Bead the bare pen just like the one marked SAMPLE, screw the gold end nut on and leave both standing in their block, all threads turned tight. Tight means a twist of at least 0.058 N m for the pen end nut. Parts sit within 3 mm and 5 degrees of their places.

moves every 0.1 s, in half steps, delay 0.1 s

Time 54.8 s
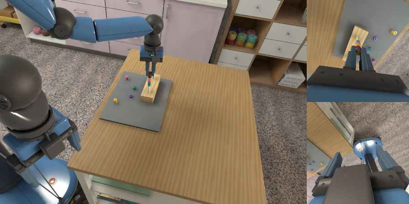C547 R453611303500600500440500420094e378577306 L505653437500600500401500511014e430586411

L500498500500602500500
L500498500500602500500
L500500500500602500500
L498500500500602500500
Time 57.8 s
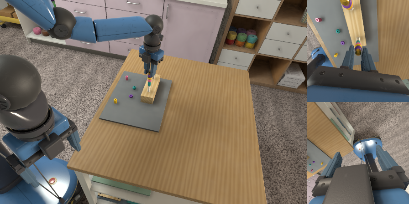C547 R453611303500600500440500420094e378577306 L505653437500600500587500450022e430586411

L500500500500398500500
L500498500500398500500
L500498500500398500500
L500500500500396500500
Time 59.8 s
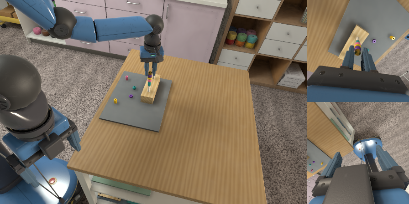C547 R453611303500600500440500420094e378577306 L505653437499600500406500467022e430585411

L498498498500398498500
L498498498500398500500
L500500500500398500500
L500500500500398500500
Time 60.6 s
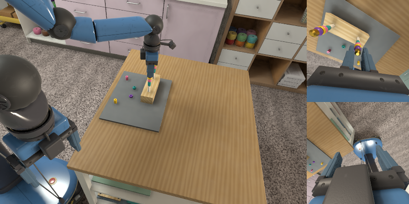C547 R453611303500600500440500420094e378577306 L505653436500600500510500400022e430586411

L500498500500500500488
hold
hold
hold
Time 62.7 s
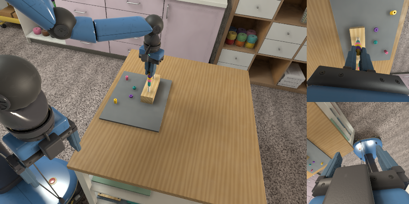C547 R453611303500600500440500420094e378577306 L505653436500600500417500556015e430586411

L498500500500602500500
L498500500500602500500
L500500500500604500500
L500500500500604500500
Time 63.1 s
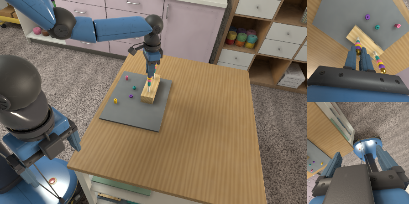C547 R453611303500600500440500420094e378577306 L505653436500600500480500598015e430586411

L500500500500602500500
L498500500500602500500
L498500500500602500500
L500500500500602500500
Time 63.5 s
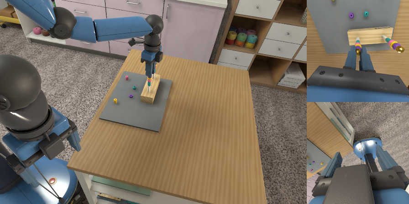C547 R453611303500600500440500420094e378577306 L505653436500600500556500583015e430586411

L500500500500602500500
L500500500500604500500
L500500500500604500500
L500500500500602500500
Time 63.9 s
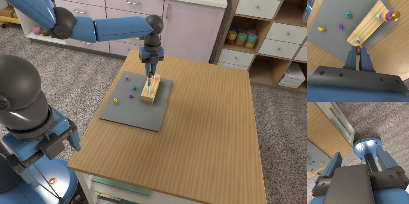C547 R453611303500600500440500420094e378577306 L505653436500600500598500520015e430585411

L500500500500602500500
L498500500500602500510
L498500500500602500507
L500500500500596500500
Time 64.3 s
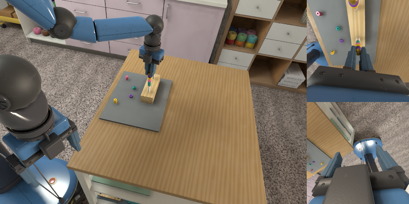C547 R453611303500600500440500420094e378577306 L505653436500600500584500445015e430585411

L500500500500560500500
hold
hold
hold
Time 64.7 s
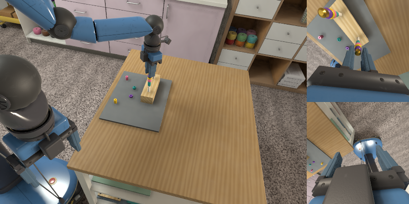C547 R453611303500600500440500420094e378577306 L505654436500600500551500414022e430585411

hold
hold
L500498500500458500500
L500498500500416500500
L500500500500400500500
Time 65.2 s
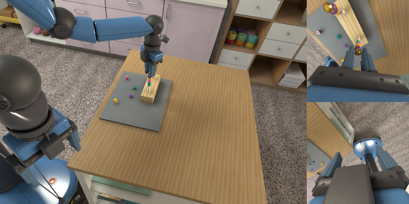C547 R453611303500600500440500420094e378577306 L505653436500600500575500434022e430585411

L498500500500400500500
L498498500500400500500
L500498500500398500500
L500500500500398500500
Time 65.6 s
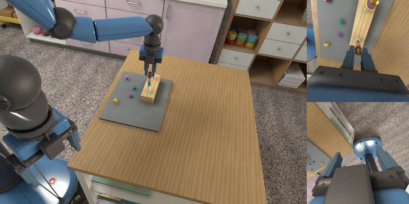C547 R453611303500600500440500420094e378577306 L505653436500600500600500495022e430586411

L500500500500400500500
L500500500500400500500
L500500500500400500500
L500498500500400500500
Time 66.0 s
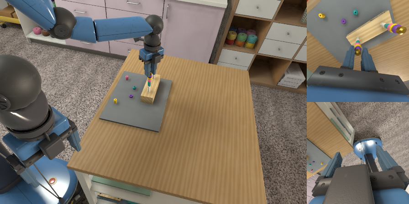C547 R453611303500600500440500420094e378577306 L505654436500600500576500565022e430586411

L498498500500398500500
L498500500500400500500
L500500500500400500500
L500498500500400500500
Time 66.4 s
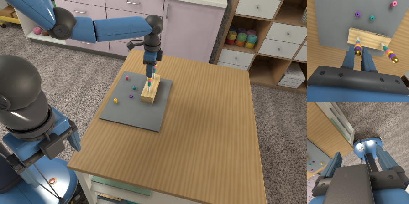C547 R453611303500600500440500420094e378577306 L505654437500600500509500600022e430586411

L500498500500400500500
L500500500500398500500
L500500500500400500500
L500500500500400500500
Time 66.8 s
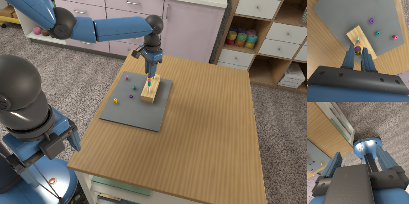C547 R453611303500600500440500420094e378577306 L505653437500600500430500571022e430586411

L498498500500400500500
L498498500500400500500
L500500500500398500500
L500500500500398500500
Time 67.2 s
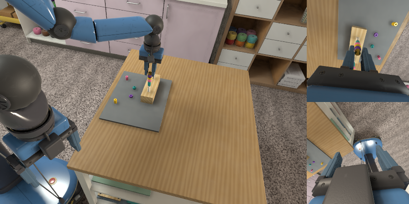C547 R453611303500600500440500420094e378577306 L505653437500600500401500512022e430586411

L500498500500406498500
L500500500500442498500
L500500500500480500500
hold
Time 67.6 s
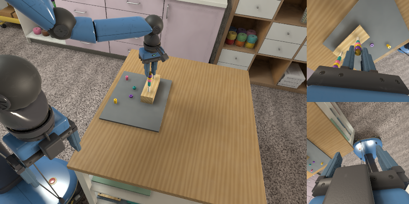C547 R453611303500600500440500420094e378577306 L505654437500600500409500459022e430586411

L500498500500502500478
hold
L498500500500500500500
hold
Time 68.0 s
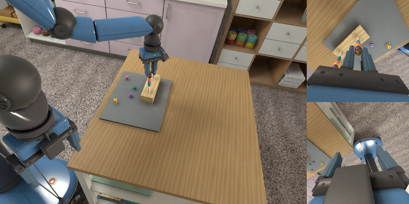C547 R453611303500600500440500420094e378577306 L505653437500600500409500459022e430586411

hold
hold
L500498500500508500500
L500498500500544500500
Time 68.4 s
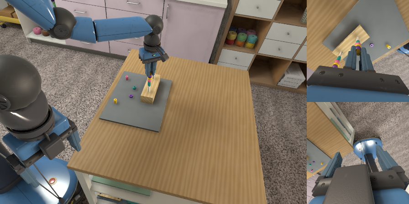C547 R453611303500600500440500420094e378577306 L505654437500600500409500459014e430586411

L500498500500582500500
L500498500500600500500
L500498500500602500500
L500498500500602500500
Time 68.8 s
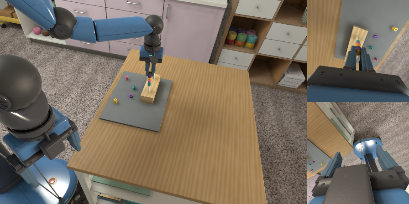C547 R453611303500600500440500420094e378577306 L505654437500600500404500529014e430586411

L498498500500604500500
L498498500500604500500
L498498500500602500500
L498498500500604500500
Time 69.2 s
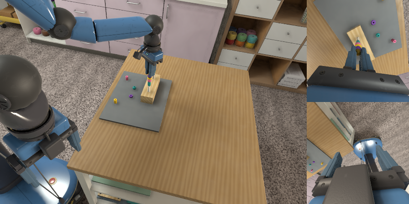C547 R453611303500600500440500420094e378577306 L505654437500600500444500583014e430586411

L498498500500604500500
L500498500500602500500
L500498500500602500500
L500500500500604500500
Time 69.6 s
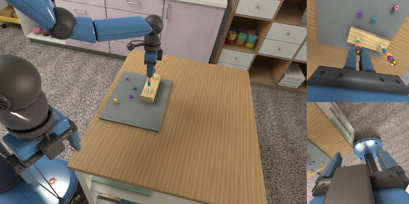C547 R453611303500600500440500420094e378577306 L505654436500600500519500598014e430586411

L500500500502604500500
L498500500502604500500
L498500500500604500500
L500500500500604500500
